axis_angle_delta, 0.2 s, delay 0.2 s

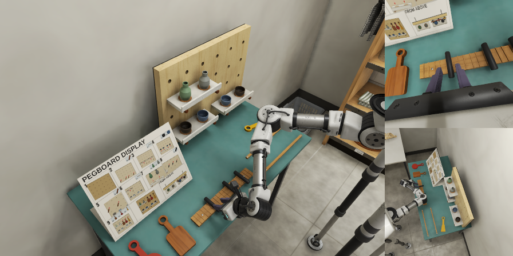R 654 328 810, 68 -20 -71, -29 -96 0, 32. Base. Camera 481 894 1801, 34 -63 -70, -88 -48 1

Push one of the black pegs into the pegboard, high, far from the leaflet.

position: 0.1 0.0 -3.2; rotation: -0.30 -0.95 0.09 0.4
base: 0.0 0.0 0.0
